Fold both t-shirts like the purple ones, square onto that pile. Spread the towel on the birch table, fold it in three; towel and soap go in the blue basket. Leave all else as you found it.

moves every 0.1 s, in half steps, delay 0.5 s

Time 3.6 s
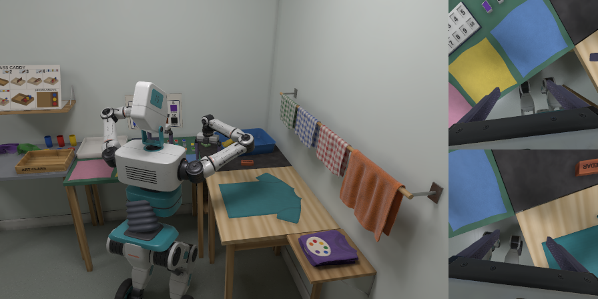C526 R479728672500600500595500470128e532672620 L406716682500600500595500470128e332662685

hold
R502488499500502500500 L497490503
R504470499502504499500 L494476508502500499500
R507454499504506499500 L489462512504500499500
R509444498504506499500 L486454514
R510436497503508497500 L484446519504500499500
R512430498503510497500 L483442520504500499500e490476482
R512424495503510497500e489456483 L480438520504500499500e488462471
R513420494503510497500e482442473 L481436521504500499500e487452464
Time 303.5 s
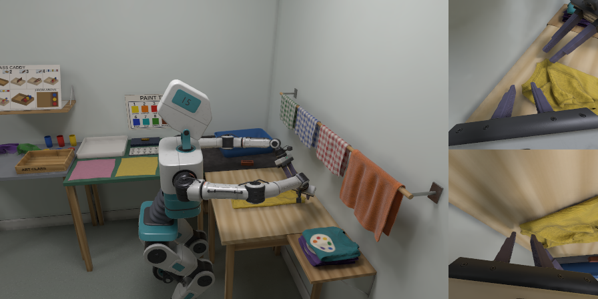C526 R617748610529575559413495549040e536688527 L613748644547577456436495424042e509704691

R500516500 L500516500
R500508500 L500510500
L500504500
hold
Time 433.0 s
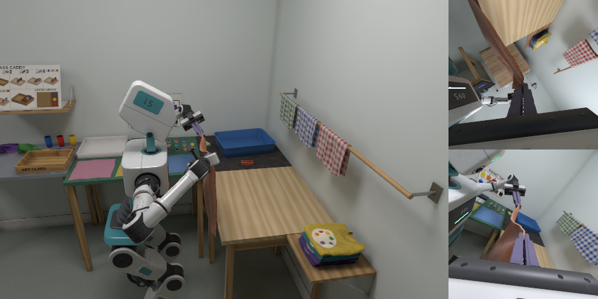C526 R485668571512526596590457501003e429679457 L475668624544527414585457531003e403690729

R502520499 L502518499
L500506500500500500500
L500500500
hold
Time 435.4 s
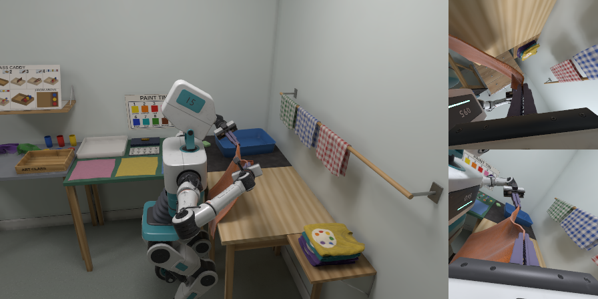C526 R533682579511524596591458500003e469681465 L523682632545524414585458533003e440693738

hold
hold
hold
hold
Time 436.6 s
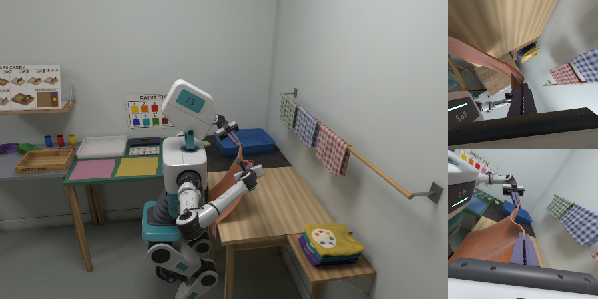C526 R537684580514526596591459498003e472682465 L527684633546526415585459534003e443693738

R560540515491510508500 L558538519505490509500
R561542513491510508500 L560540518506490510500
R563542512491510508500 L560540518506490510500
R563542512491510508500 L562542518506490510500
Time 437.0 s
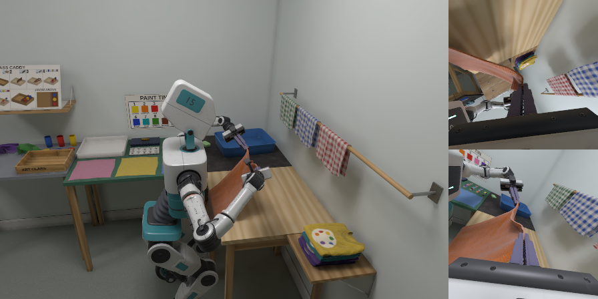C526 R547690582517531593593463496003e487697467 L537691636549531419585463537003e450695737

R563544512491510508500 L564544519506490510500e539502490
R563546512491510508500 L562546518503490510500e539502488
R564546514494508508500 L561546516502492509500e536508487
R563546515497506508500 L561548516502496509500
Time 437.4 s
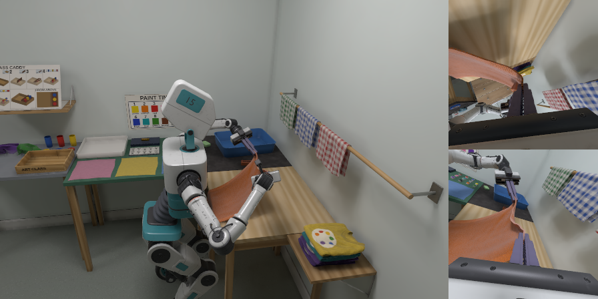C526 R560699585521538590594468492003e501708474 L550699640551539423585468541003e459696736

R561546513497504508500 L561546516502496509500
R560546512495504507500 L560546515501496507500
R557544512495504507500 L559544513501496507500
R554544511498506507500 L556544513501494507500
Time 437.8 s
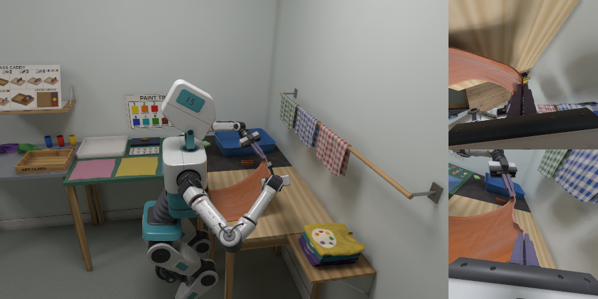C526 R575709588524546586596473488003e510712481 L564709643553545428585473546003e468698734

R553542510498506507500 L553542513501494507500
R552542511497504505500 L550542513501496507500
R549540511497504505500 L549540511500496506500
R545538509497504505500 L546538511500496506500
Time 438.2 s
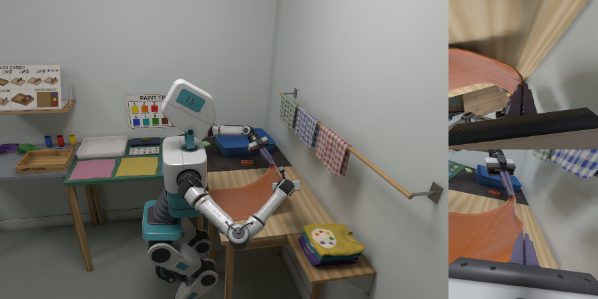C526 R588719591523550584597479486003e518716490 L578719646551549430586478547003e477701730

R541534508497504505500 L540534510500496506500
R538532507497504505500 L536532509501498504500
R534530506498502504500 L533528508501498504500e527500479
R528524505500502503500 L528524505501496504500
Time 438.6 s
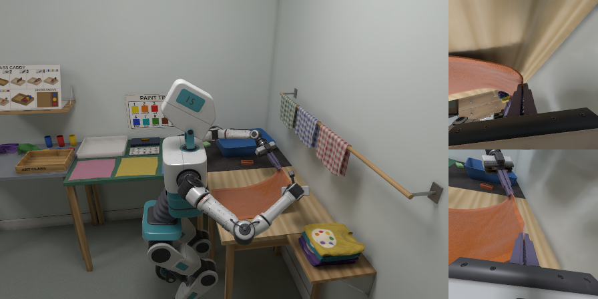C526 R600729593522552582597483484003e524718498 L589729649550553431585483549003e486704724

R515514503 L517512504
hold
R500500500498502501500 L500500500
hold
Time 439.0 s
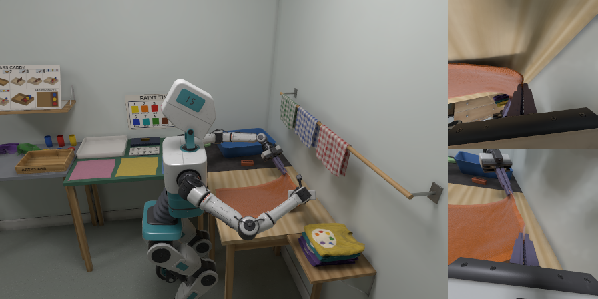C526 R609736595522555581598487483003e529719506 L598737651549554432585487550003e493708718

R500500500500500500500
hold
hold
R503506500500500503500 L501508502500500503500
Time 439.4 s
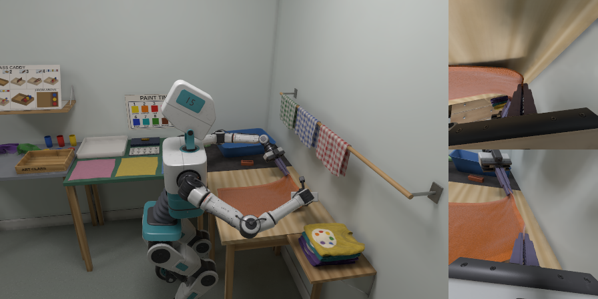C526 R611739596522555580598488482003e531719509 L601739652549555433585488552003e496707716

R506516500498500504500 L505516503501502504500
R510522502497500505500 L510522502501502504500
R510524502497500505500 L510524502500500506500
R510528502497500505500 L510528502501500507500
R511530501497500505500 L511528504501500507500
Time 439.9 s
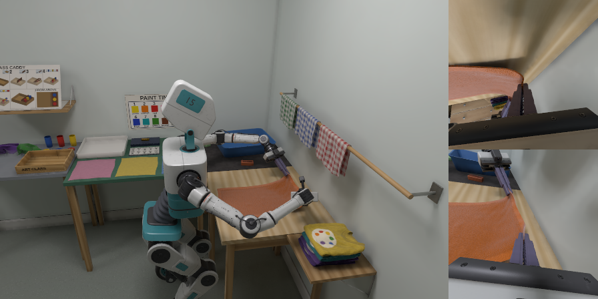C526 R611739596522556580598488482003e531719509 L601739651549556433585488552003e496707716

R510528502495500507500 L513528502501500507500
R510526502495500507500 L511526504501500507500
R508522501497500505500 L508522503502500506500
R506518500498500504500 L507518502501500504500
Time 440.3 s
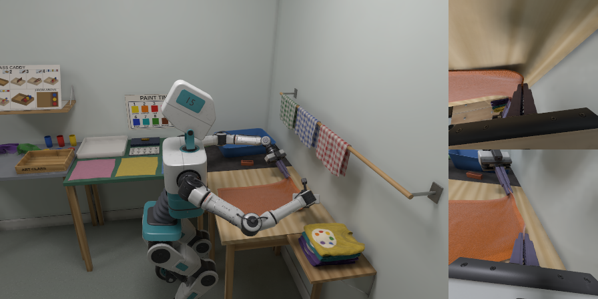C526 R613744596520558579598491482003e533719512 L603744652546558433586491551003e498709713

R504510502 L504510502
hold
hold
hold
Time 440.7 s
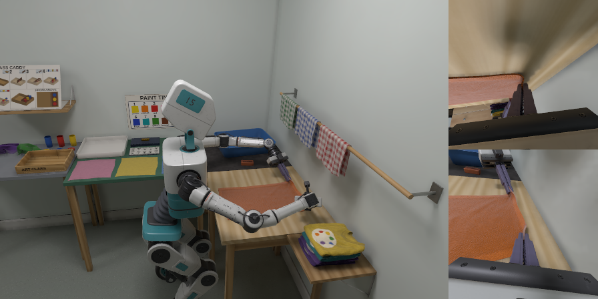C526 R616750596516561578598495483003e535719517 L605750653542560433586496550003e502710709

hold
R502500499500500500510 L503500500500500500509
R504500499500500500519 L504500502500500500519
R508500501 L507500502
R508500501501500502506 L510500505500500500521
